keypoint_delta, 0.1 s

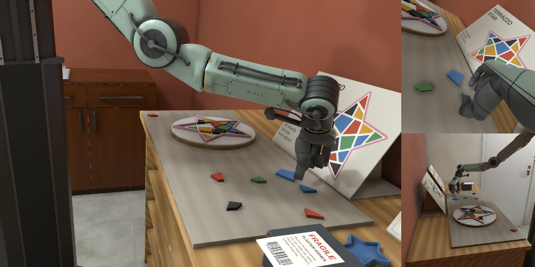R 288 357 735, -1 100 1, 51 -1 86, 17, tips 22 31 129, 23 82 130, 8 52 90, -13 49 80. Base. Camera 409, 2 34 94, 100 -7 0

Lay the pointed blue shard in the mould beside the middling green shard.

R511509478498500494507500499t500499499i500500500m501500499r500500499
